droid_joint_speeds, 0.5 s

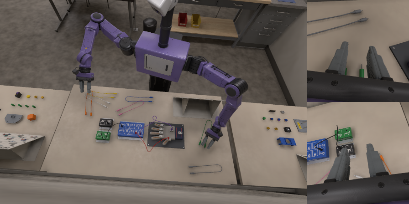R joints 70 120 110 136 81 45 -4, 432 -409 1116, 70 15 -70, 21 -98 -1, 34. L joints 123 49 -25 100 121 -63 33, 464 498 881, 82 -23 -53, -24 -97 5, 38. Torso joints 824. Base. Camera 809 130 1960, -46 -9 -88, -30 95 6

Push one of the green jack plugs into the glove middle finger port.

[0.00, 0.00, 0.00, 0.00, 0.00, 0.00, 0.00, 0.63, 0.01, 0.00, -0.05, 0.04, 0.07, 0.07, -0.09, 0.60, 0.000, 0.000, 0.000, 0.000]
